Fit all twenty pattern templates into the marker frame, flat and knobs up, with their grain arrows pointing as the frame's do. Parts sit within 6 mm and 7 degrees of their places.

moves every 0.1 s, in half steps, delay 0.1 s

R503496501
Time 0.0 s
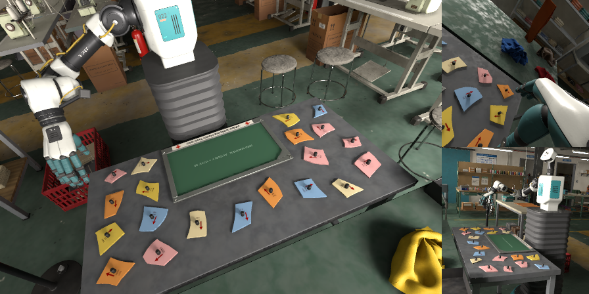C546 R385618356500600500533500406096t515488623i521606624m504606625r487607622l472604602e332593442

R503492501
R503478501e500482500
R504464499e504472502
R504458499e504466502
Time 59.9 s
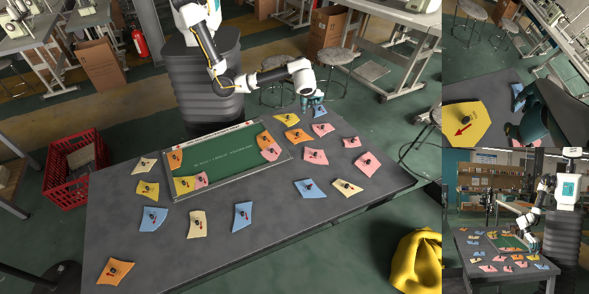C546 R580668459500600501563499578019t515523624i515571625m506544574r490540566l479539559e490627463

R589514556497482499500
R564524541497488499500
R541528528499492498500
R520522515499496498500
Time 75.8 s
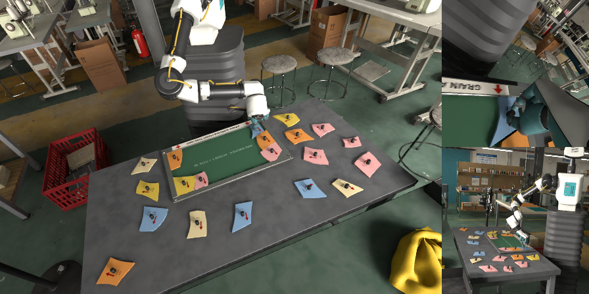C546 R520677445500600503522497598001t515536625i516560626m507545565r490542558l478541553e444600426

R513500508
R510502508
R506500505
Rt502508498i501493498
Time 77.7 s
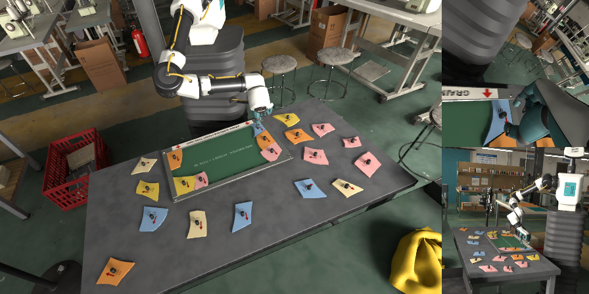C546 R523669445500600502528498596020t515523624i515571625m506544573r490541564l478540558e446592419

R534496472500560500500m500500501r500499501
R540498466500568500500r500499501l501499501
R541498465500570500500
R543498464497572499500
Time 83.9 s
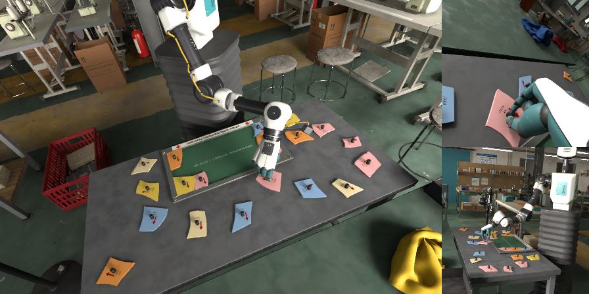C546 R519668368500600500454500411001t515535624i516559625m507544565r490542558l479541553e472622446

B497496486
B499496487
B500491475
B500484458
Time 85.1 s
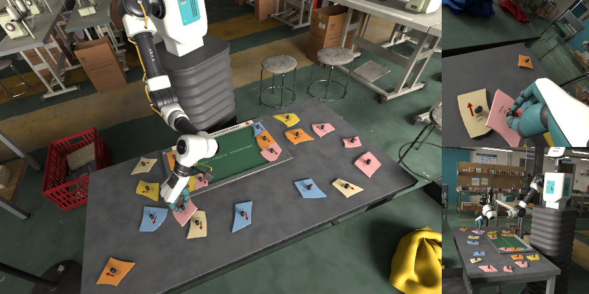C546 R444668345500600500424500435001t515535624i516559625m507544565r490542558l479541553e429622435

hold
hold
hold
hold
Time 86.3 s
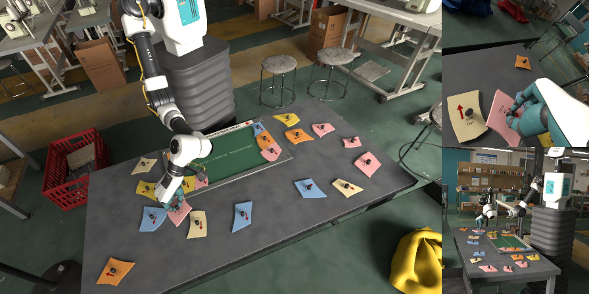C546 R442668346499600500428500431001t515535624i516559625m507544565r490542558l479541553e426623437

R525496536500438500500
R529496539499430498500
R530498540499426498500
R528496541500426500500
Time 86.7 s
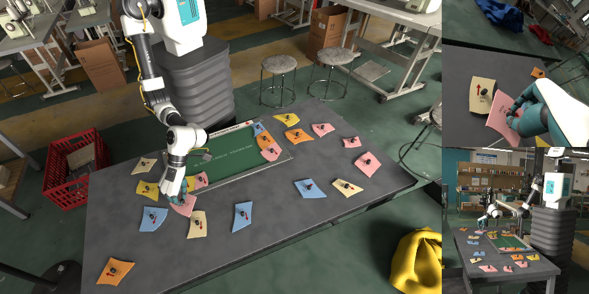C546 R446668352499600500462500407001t515535624i516559625m507544565r490542558l479541553e418628446

R530496540500426500500
R530498540499426498500
R529498539501426497500
R530498540502426499500
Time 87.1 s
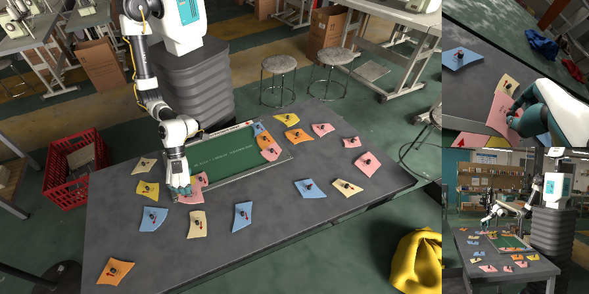C546 R452667360499600499514499401001t515535624i516559625m507544565r490542558l479541553e408630453

R530496537502426499500
R531496539502426499500
R531496539502424499500
R530498540500424500500
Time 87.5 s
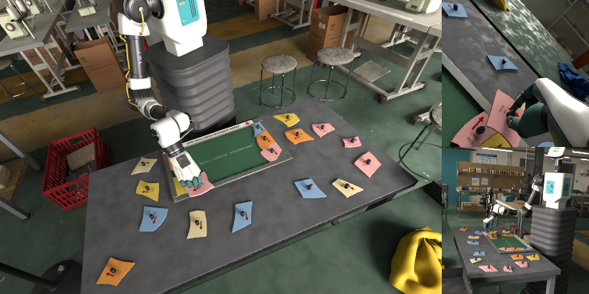C546 R458667368500600499562500421001t515535624i516559625m507544565r490542558l479541553e399628453

R529498539502426499500
R530496540502426499500
R531496539502424499500
R531498539502424499500
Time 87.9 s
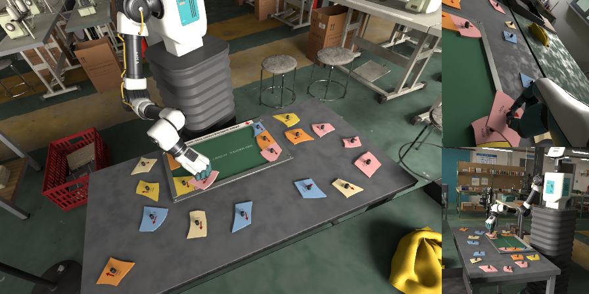C546 R464667376500600499593500464001t515535624i516559625m507544565r490542558l479541553e396626449

R530498537503426501500
R530500537503426501500
R528510534503436501500
R522522529503448501500
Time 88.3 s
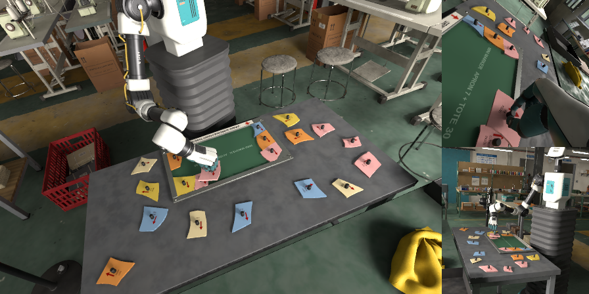C546 R470668384500600499599500516001t515535624i516559625m507544565r490542558l479541553e404625443

R515530522501462502500
R510528515500474500500
R506516508
R502504503500496500500
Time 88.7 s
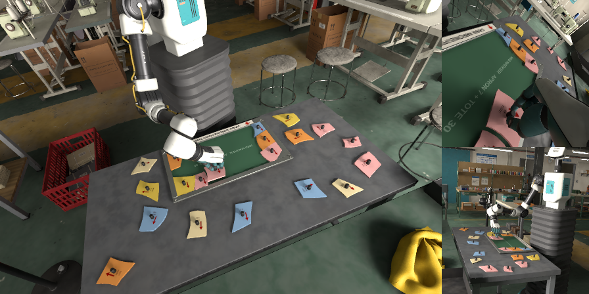C546 R473674388500600500590500544001t515535624i516559625m507544565r490542558l479541553e413626442

hold
hold
R498498501503504498500
R496500498504506495500
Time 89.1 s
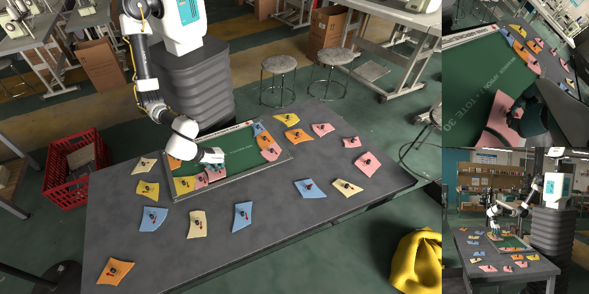C546 R474675388500600500589500545001t515535624i516559625m507544565r490542558l479541553e414626442

R496506498
R498510501
R500508500
R499504498t502506499i501493498
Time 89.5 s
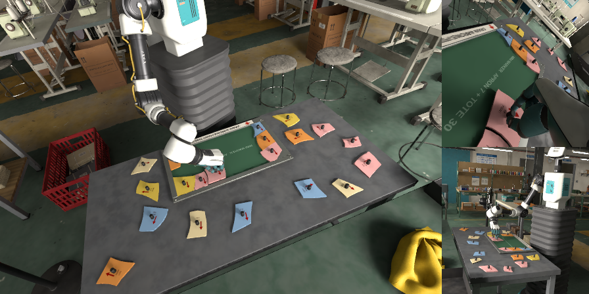C546 R473677388503600502590497543001t515535624i516559625m507544565r490542558l479541553e412626442

R498500497
R498500497
hold
R498498501
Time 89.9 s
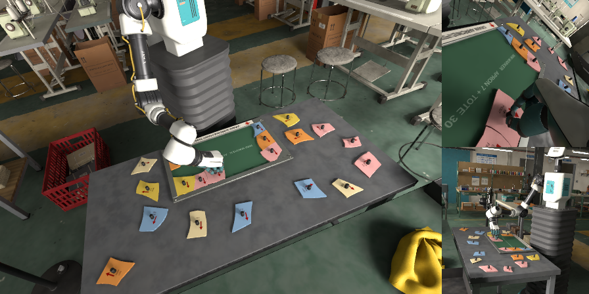C546 R472677387502600502590497543001t516535625i516559625m507544565r490542558l479541553e412626441

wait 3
R501496502t500503499i500497499
Rt500499500i500499500
Rt500498500i500502500
R501494502t501496500i500504500
R501490502t500490500i499511500m500500502r500500502l500499501
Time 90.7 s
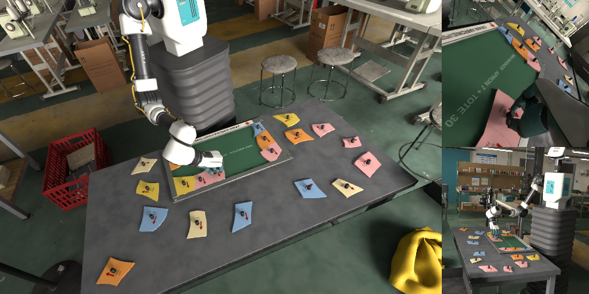C546 R472677387502600502590497543003t516533625i516560626m507544565r490542558l479541553e412626441

R501482502t499490500m500498504l500500503
R501472502m500498504l500498505
R502464499500502500500m500498504r500500502
R508460487500510500500m500500502
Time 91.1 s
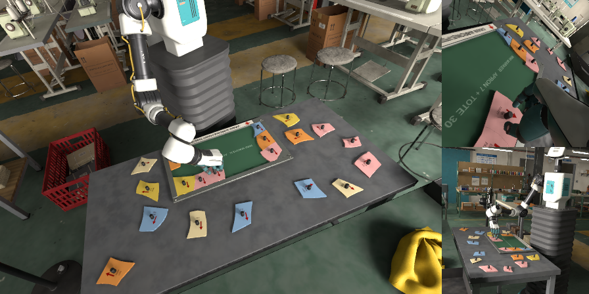C546 R472675387502600502590497543017t515524625i515569626m507543568r490542560l478541555e411625441

R517462469500520500500m500500502r500500502l500500502
R531474445500534500500m500501502r500500502
R542490426499546503500t500501500l501500501
R550498410499558503500m500501502r500500502l501500501
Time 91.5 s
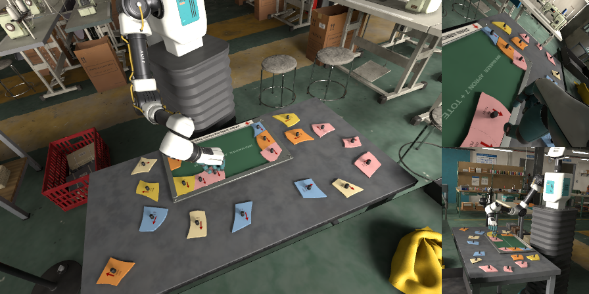C546 R475668380503600501595497530019t515523625i515571626m507542572r490541563l478539559e413624438

R557498399498564501500
R560496392498568501500
R558498393498568504500m499501501r500499501
R552508406498560504500
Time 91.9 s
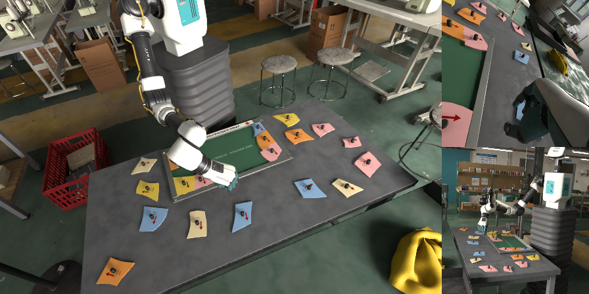C546 R486668360502600501599499488018t515524625i515571626m507543573r490541565l479539560e427620431

R542520423497550502500m500501501
R529526447496536501500r500500501
R519526468496524501500
R510518486498512501500
